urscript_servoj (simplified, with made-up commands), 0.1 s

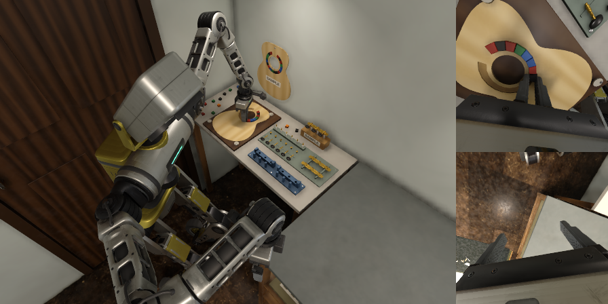R joints 106 45 -90 103 -76 99 -121, 428 -183 221, 0 0 -100, 0 100 0, 110. L joints -7 131 -62 117 -34 24 -43, 171 507 23, -1 -9 -100, -8 -99 9, 13. Torso joints 354. Base. Camera 476 -446 950, -26 60 -76, 95 31 -8
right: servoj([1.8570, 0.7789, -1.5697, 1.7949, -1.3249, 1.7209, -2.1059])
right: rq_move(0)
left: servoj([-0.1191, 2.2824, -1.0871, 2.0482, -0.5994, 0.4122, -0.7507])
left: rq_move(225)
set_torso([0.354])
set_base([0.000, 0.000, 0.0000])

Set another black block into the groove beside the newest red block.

left: servoj([-0.1258, 2.2747, -1.0837, 2.0429, -0.6022, 0.4080, -0.7491])
left: rq_move(255)
set_base([0.000, 0.000, -0.0003])
